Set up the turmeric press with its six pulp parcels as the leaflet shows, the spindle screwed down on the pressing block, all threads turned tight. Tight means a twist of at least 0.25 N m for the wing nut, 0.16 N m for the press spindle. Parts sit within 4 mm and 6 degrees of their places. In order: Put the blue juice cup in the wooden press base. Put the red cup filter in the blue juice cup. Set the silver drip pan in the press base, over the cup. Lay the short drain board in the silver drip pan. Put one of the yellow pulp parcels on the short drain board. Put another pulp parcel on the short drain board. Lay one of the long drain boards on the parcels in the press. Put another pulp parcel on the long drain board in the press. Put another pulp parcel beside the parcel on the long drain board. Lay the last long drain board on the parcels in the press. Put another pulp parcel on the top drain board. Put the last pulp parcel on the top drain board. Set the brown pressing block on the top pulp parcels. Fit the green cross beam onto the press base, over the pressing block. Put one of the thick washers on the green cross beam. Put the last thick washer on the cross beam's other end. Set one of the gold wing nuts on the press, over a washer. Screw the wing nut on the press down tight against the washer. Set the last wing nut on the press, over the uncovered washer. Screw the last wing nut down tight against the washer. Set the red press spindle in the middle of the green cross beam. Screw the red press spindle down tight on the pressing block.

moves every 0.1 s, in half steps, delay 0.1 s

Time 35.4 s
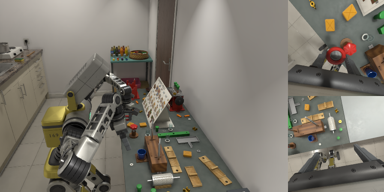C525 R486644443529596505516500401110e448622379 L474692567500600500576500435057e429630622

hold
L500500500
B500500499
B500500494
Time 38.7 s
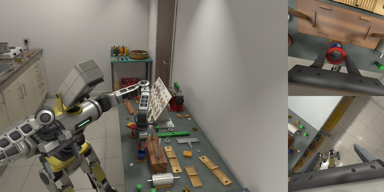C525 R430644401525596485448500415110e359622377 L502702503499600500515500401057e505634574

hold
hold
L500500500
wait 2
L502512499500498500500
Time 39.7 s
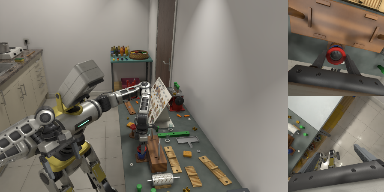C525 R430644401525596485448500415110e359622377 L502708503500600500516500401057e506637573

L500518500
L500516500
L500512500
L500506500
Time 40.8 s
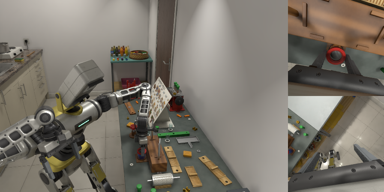C525 R430644401525596485448500415110e359622377 L502712503499600500516500401071e506638573

hold
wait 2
L500478500e497484502
L500458500500498500511
L500450500500486500500
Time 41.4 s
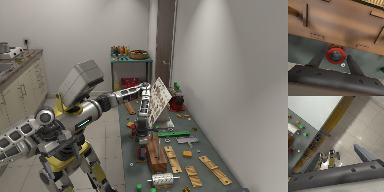C525 R430644401525596485448500415110e359622377 L502710503500600500516500401071e506637573

L500448500500474500500
L500448500500468500500
L500450500500466500500
L500450500500464500500
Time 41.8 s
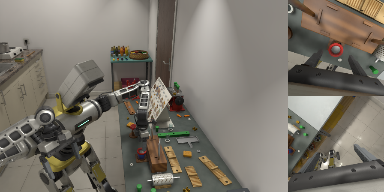C525 R430644401525596485448500415110e359622377 L502697503500600500536500407082e504632575

L500452500500464500500
L503454501501464502500
L507458503501464502500
L512466509500464500500
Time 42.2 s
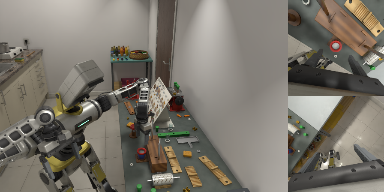C525 R430644401525596485448500415110e359622377 L502686503499600500560500420082e503629576

L519476512500466500500e490488511
L525484515500466500500
L529490517500464500500
L537498522502464499500
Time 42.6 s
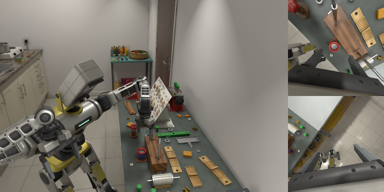C525 R430644401525596485448500415110e359622377 L507682506499600500580500439082e501628579

L541504525502464499500
L542506524500464500500
L543506525500464500500
L543508525500464500500
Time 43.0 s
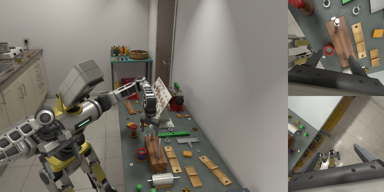C525 R430644401525596485448500415110e359622377 L516682511500600500593500464082e499631582

L542508526500466500500
L543506525500466500500
L543506525500464500500
L543508525502464499500
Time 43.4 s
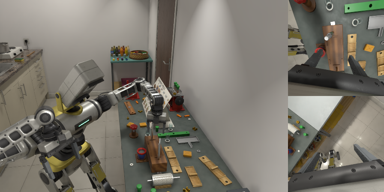C525 R430644401525596485448500415110e359622377 L524683516499600500599501487082e498633583

L542508526502464499500
L542506526500464500500
L543506525499464498500
L543506525499464498500e501496497
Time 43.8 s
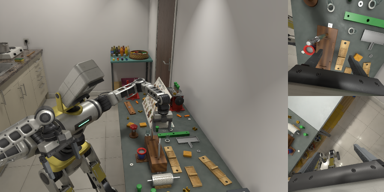C525 R430644401525596485448500415110e359622377 L534685522499600500599501515082e498634584

L543506525500464500500
L542504524502466499500
L541508525502466499500
L543508525500464500500
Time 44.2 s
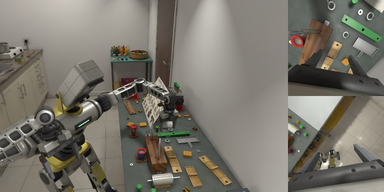C525 R430644401525596485448500415110e359622377 L545686528500600500589500545082e498634583

L543506525500464500500
L543506525500464500500
L543506525499464498500
L543506525501464497500
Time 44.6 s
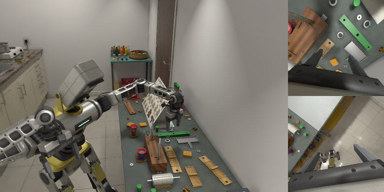C525 R430644401525596485448500415110e359622377 L554688534499600500573501568082e500634581

L543506525502464499500
L542508526500466500500
L542508526500466500500
L542506524500464500500
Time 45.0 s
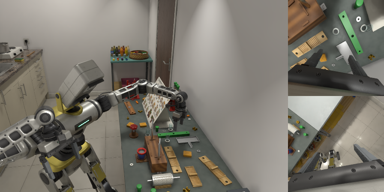C525 R430644401525596485448500415110e359622377 L563689539500600500555500584082e502634578

L541506522500464500500
L537512522502464499500e514494473
L533518520502464499500e512496474
L528522516499464498500e512510481
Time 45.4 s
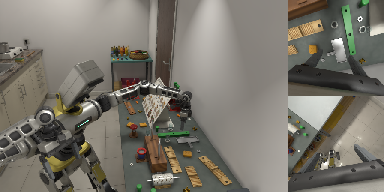C525 R430644401525596485448500415110e359622377 L573692545499600500526500597082e506634571

L519530512500466500500e510514485
L511538507500466500500
L505544501500466500500
L501544502502470499500
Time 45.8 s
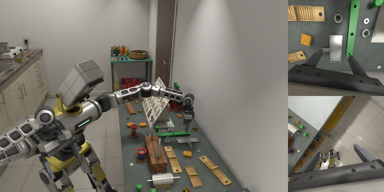C525 R430644401525596485448500415110e359622377 L576699547499600500499500600082e508637568

L500542500502476499500
L500536500500486500500
L500526500
L500514500
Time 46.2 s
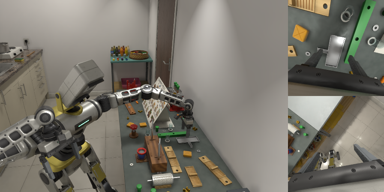C525 R430644401525596485448500415110e359622377 L576707547500600500484500599082e509640568

hold
L499500498
hold
hold
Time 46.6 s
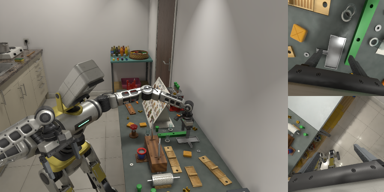C525 R430644401525596485448500415110e359622377 L576709547500600500484500599082e509640568

hold
L502520499500500500495
L502538499
L502550499500500500495
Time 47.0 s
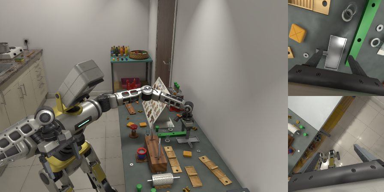C525 R430644401525596485448500415110e359622377 L576712547499600500484500599077e509641568

L502550499499500498497
L500540500
L500526500
L500514500
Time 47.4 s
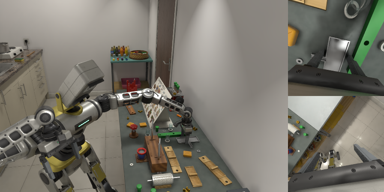C525 R430644401525596485448500415110e359622377 L577722547500600500484500599074e510646566

L500504500
hold
L500498500500500500495
L500500500
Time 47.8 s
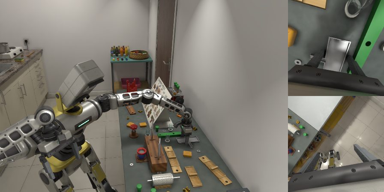C525 R430644401525596485448500415110e359622377 L577723547500600500484500599070e510647566

L500500500500500500495
hold
L500500500500500500495
hold
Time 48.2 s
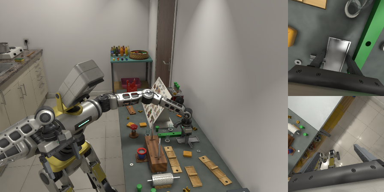C525 R430644401525596485448500415110e359622377 L577723547500600499484501599060e510647566

L500500500500500500495
hold
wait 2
L500478500
L500456500500504500500
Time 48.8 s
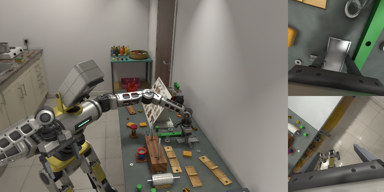C525 R430644401525596485448500415110e359622377 L577723547500600499484501599060e510647566

L500440500500516500500
L500436500500528500500
L499438498500534500500
L496442498502536499500
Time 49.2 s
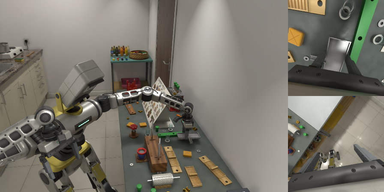C525 R430644401525596485448500415110e359622377 L577709547500600499499501600060e509641568

L490450492502536499500
L483458487500536500500
L474466481498536501500e488482519
L467474476500536500500e486484523
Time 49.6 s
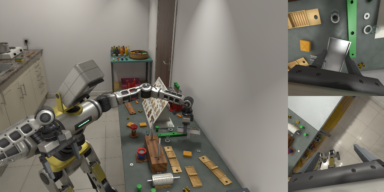C525 R430644401525596485448500415110e359622377 L574700545500600500524500597060e507638571

L459484471500536500500e483490526
L454490467500538500500e487492522
L452492463500538500500
L452492463498536501500
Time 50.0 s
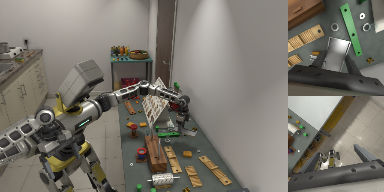C525 R430644401525596485448500415110e359622377 L566696539500600500551500586060e504635576

L452492463498536501500
L452492463500536500500
L452490463500536500500
L452492463500536500500
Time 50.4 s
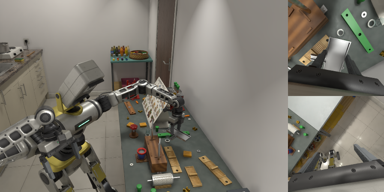C525 R430644401525596485448500415110e359622377 L555695531500600500573500568060e502635579

L450492464498536501500
L450492464498536501500
L452492463500536500500
L452492463500536500500
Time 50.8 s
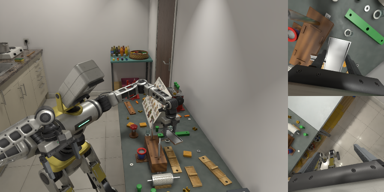C525 R430644401525596485448500415110e359622377 L544693523500600500589500545060e501635581

L457492468500532500500
L465494472500528500500e503492493
L474496481498520501500e501490495
L483496487498512501500
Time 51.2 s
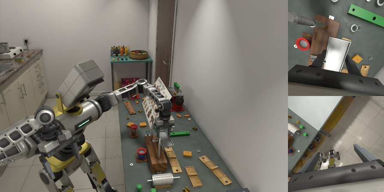C525 R430644401525596485448500415110e359622377 L534692515501600500598499520060e501633579

hold
L499498498500502500500
hold
hold
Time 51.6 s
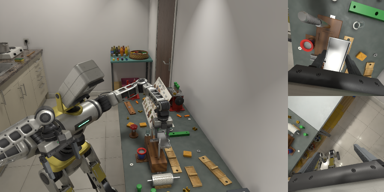C525 R430644401525596485448500415110e359622377 L533691514500600500599500516060e501633579

hold
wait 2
L482510497
L462522495
L451528492
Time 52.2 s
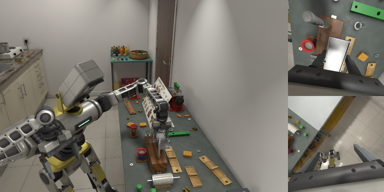C525 R430644401525596485448500415110e359622377 L530693513500600500599500516060e501633579

L453532491
L469538495
L485538498
L495532499
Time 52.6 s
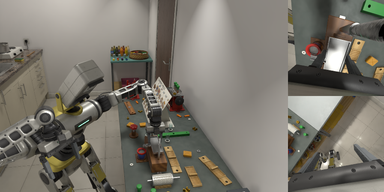C525 R430644401525596485448500415110e359622377 L522701512500600500599500516060e501635581

L499522498
L500510500
hold
hold
L503506501
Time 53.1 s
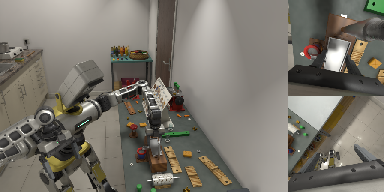C525 R430644401525596485448500415110e359622377 L521704512500600500599500516060e501637580

L504504502
L503504505
L501504506
L497500502
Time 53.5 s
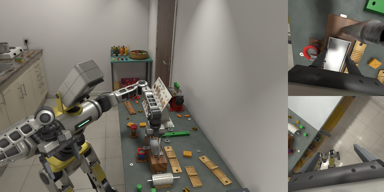C525 R430644401525596485448500415110e359622377 L522705512500600499599500516060e501637581

L496498500
L495498499
L496500498
L497500495
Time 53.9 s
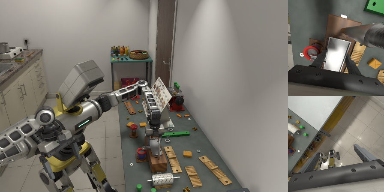C525 R430644401525596485448500415110e359622377 L521705512501600500599499516060e501637581

L498500492
L499500494
L501498497
L503498498
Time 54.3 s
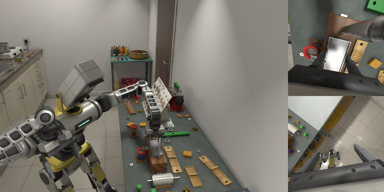C525 R430644401525596485448500415110e359622377 L521705512500600500599500516060e501637580

L504498500
hold
L502498503
L498500501
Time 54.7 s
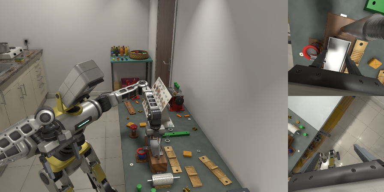C525 R430644401525596485448500415110e359622377 L522705512500600500599500516060e501637580

L496502500
hold
hold
hold
L500500500500500500514
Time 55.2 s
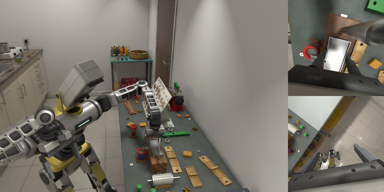C525 R430644401525596485448500415110e359622377 L521705512500600499599500516060e501637581

hold
hold
hold
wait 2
L500482500
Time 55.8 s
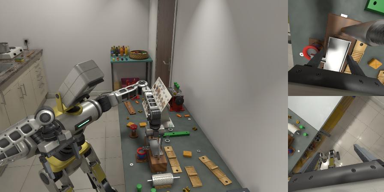C525 R430644401525596485448500415110e359622377 L521705512500600499599500516074e501637581

L501464497500498500495
L513468490498490501500e502480492
L525482483497482499500e509482480
L538492474497474499495
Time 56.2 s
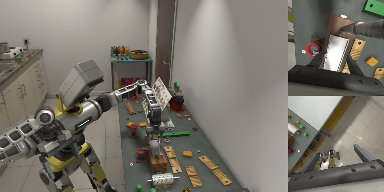C525 R430644401525596485448500415110e359622377 L522700511500600499598500519069e501635580

L544498469495468499500
L549500466495466499495
L551498465495464496500
L551500465495464496495
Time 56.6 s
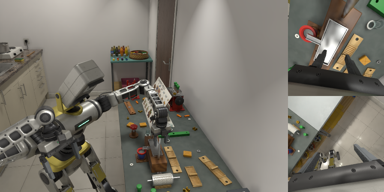C525 R430644401525596485448500415110e359622377 L533699504502600496590500544059e506633571

L552500466495464496500
L552500466495464496495
L551500465495466496500
L552500466495466496495
